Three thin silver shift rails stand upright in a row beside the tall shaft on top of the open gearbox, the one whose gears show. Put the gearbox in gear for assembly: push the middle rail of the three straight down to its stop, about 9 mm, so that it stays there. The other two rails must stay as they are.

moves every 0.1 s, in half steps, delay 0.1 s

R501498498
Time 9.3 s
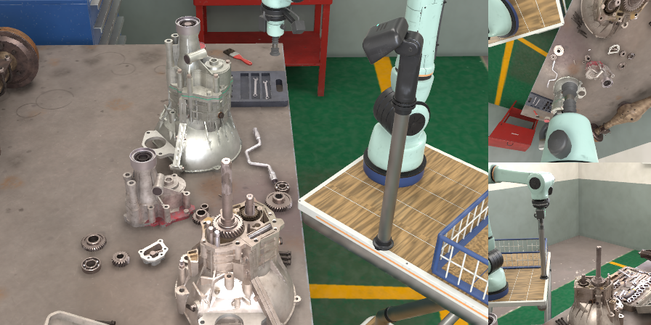C537 R520708632500600500429500429040e611660653

R491504491
R476514480
R458526466
R442534449501500498500
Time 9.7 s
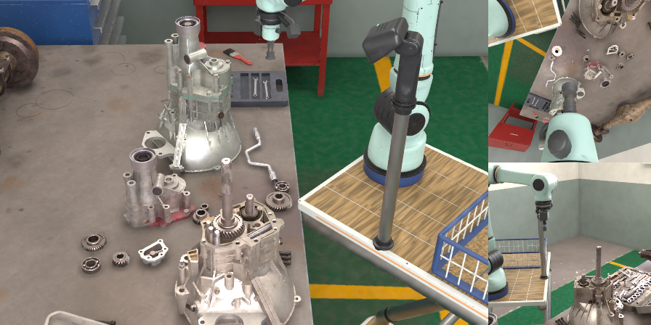C537 R516711629500600500429500430040e608660652

R435538440
R436542438
R439542435500500500500
R443540432
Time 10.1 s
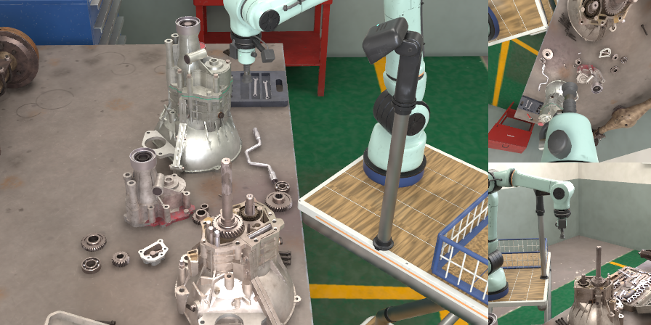C537 R499721614502600500429502430040e587662643

R446540430501500498500
R449542429
R452544426498500499500
R458544424
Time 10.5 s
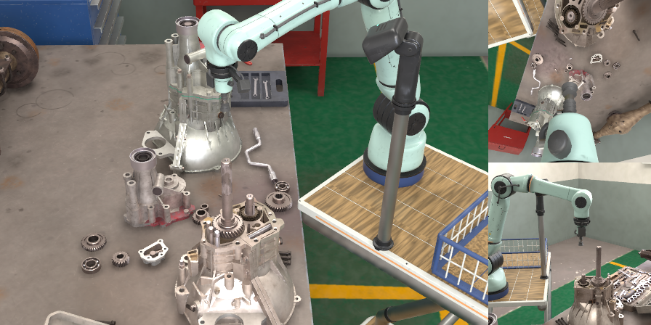C537 R489730601503600501429503430040e575666637

R460546423500500500500
R465548423
R468550424500500500500
R474552422e454542446
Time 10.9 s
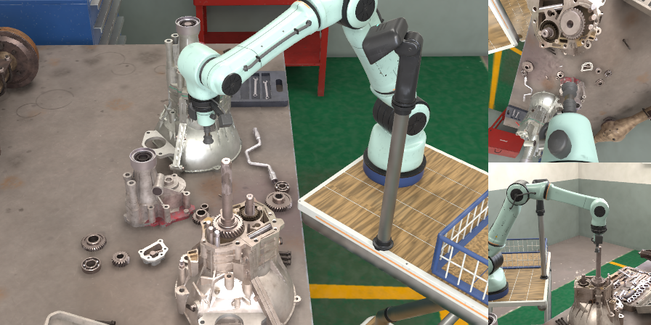C537 R479742581504600501429504430040e558676624

R480556423499500497500
R487560426
R496566432
R503572435500500500500
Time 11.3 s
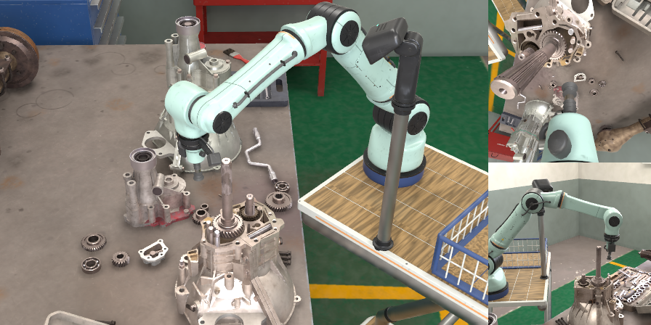C537 R475756564506600501429505430040e550686613

R509570447
R516564461500500500500
R517552477
R515538487
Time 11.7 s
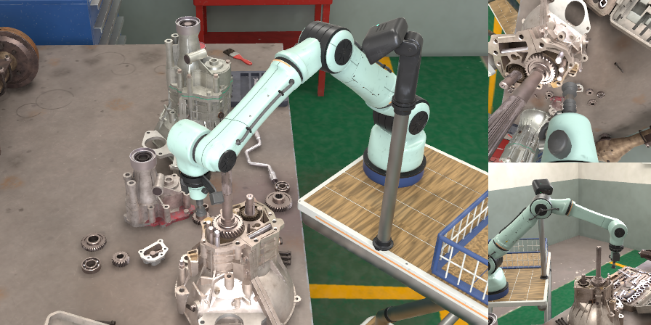C537 R477770556507600501429506430040e547691607

R511524494500500500500
R507510499
hold
hold
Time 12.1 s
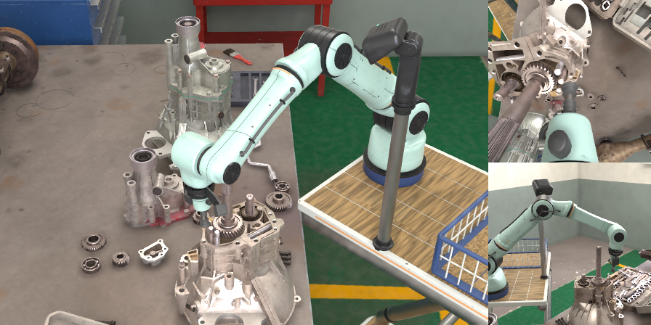C537 R478775554507600502429506430040e547693605

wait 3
R504496502
hold
R504496500
hold
hold
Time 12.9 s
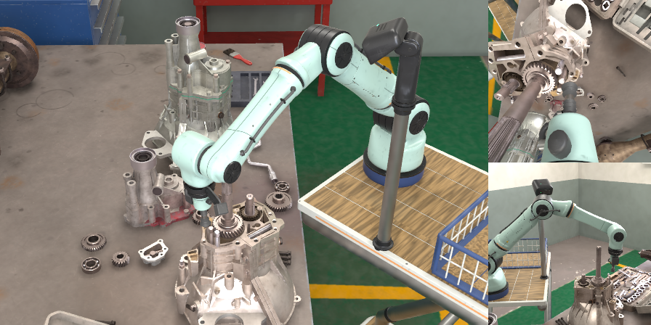C537 R479774554507600501429506430040e547692606

R501510507
R501522512
R500524509
R501522503
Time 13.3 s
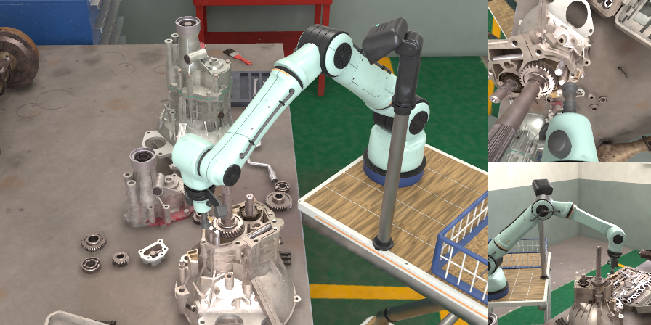C537 R478778556507600502429506430040e547693606

R504520502
R504520500
R504518500
R504518502
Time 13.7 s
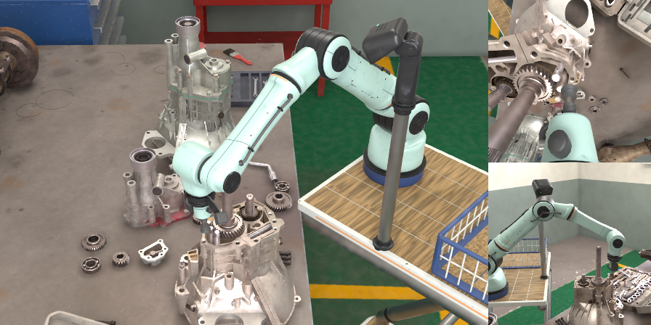C537 R478783556507600501429506430040e545694605

R504520502
R506522501
R506522501
R504514500
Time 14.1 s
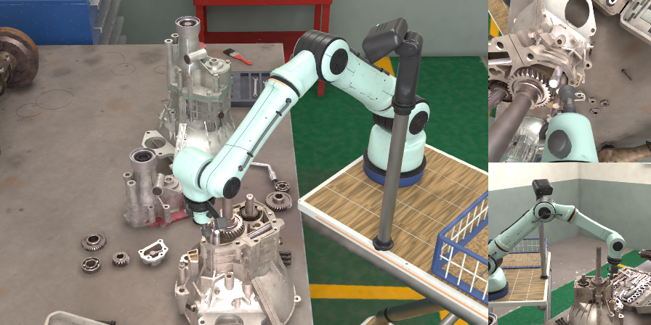C537 R478785556507600502429506430040e545695604

R504514500
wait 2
R504488495
R504462491
R504432477
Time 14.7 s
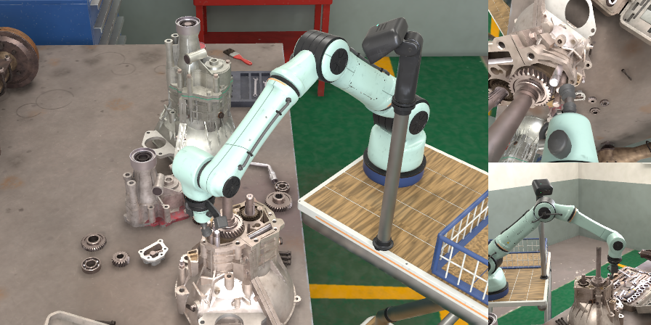C537 R478783556507600502429506430040e545695604

R501416463
R502418448
R504430443
R504448451
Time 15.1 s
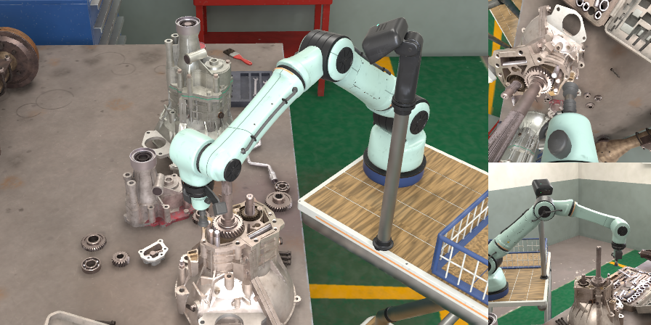C537 R478765545507600502429506430040e547695601

R503464464
R502482481
hold
hold
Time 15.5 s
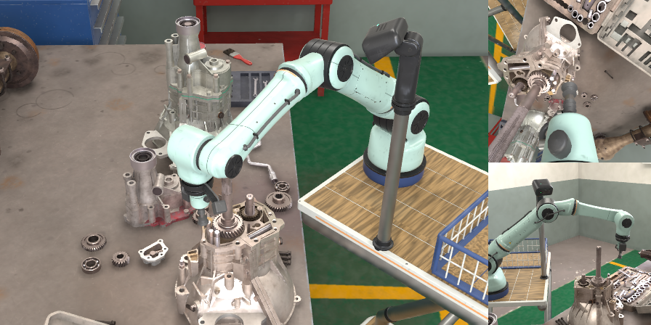C537 R478761540507600501429506430040e547698599

hold
hold
hold
hold
R503498499
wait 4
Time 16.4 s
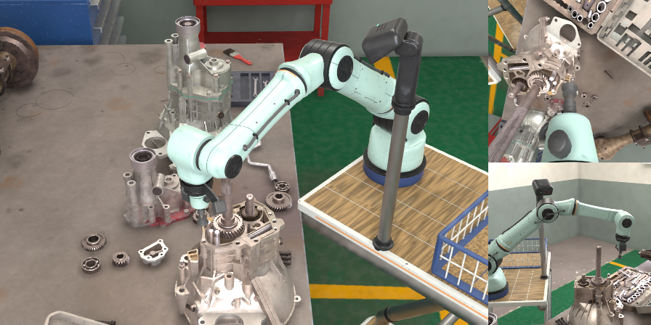C537 R478761540507600501429506430040e547698599

hold
hold
hold
hold
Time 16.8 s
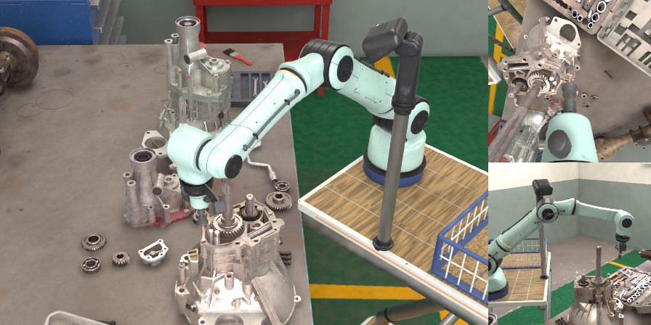C537 R478761540507600501429506430040e547698599

done
